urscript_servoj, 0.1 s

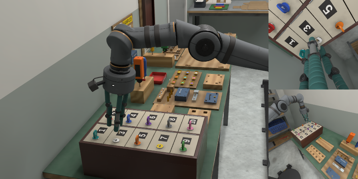R joints -44 31 62 32 -29 91 76, 717 219 193, 17 0 -99, -99 0 -17, 27. Torso joints 793. Base. Camera 315 1107 755, 31 -85 -41, -95 -32 -6
servoj([-0.7668, 0.5461, 1.0869, 0.5607, -0.5098, 1.5856, 1.3313])
rq_move(200)
set_torso([0.793])
set_base([0.000, 0.000, 0.0000])

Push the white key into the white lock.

servoj([-0.7437, 0.4981, 1.1117, 0.5299, -0.5058, 1.5849, 1.3522])
rq_move(208)
